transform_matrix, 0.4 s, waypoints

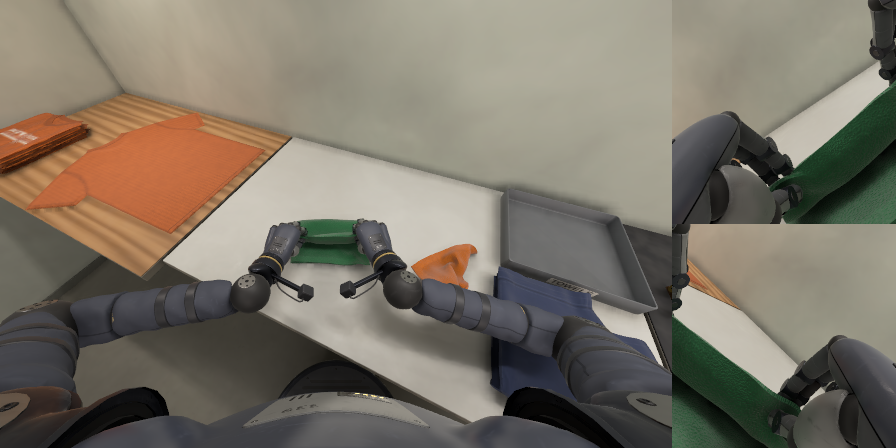R 484 -58 57, 58 17 -80, 77 21 60, 2, tips 15 43 122, 16 61 126, 3 58 126, -13 51 122, -28 53 109. L 478 95 55, 58 -17 -80, -77 20 -61, 1, tips 18 -42 123, 21 -60 127, 3 -56 126, -13 -48 122, -27 -50 109. Base. Head 0 52. Camera 125 0 567, 62 0 -78, 0 -100 0
right matrix: -0.272 0.770 0.577 0.484 0.962 0.212 0.172 -0.058 0.010 0.602 -0.799 0.057; gripper: 0.002; thumb: 0.015 0.043 0.122; index: 0.016 0.061 0.126; middle: 0.003 0.058 0.126; ring: -0.013 0.051 0.122; little: -0.028 0.053 0.109
left matrix: -0.263 -0.770 0.581 0.478 -0.965 0.201 -0.170 0.095 0.014 -0.605 -0.796 0.055; gripper: 0.001; thumb: 0.018 -0.042 0.123; index: 0.021 -0.060 0.127; middle: 0.003 -0.056 0.126; ring: -0.013 -0.048 0.122; little: -0.027 -0.050 0.109
base: 0.000 0.000 0.000
head: 0.000 0.901

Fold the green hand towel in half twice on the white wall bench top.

right matrix: -0.269 0.773 0.575 0.505 0.963 0.210 0.168 -0.059 0.009 0.599 -0.801 0.077; gripper: 0.000; thumb: 0.020 0.072 0.106; index: 0.020 0.038 0.117; middle: 0.004 0.047 0.121; ring: -0.013 0.052 0.122; little: -0.027 0.054 0.109
left matrix: -0.263 -0.772 0.579 0.505 -0.965 0.202 -0.168 0.096 0.013 -0.603 -0.798 0.076; gripper: 0.000; thumb: 0.020 -0.073 0.106; index: 0.019 -0.035 0.116; middle: 0.005 -0.044 0.120; ring: -0.012 -0.048 0.122
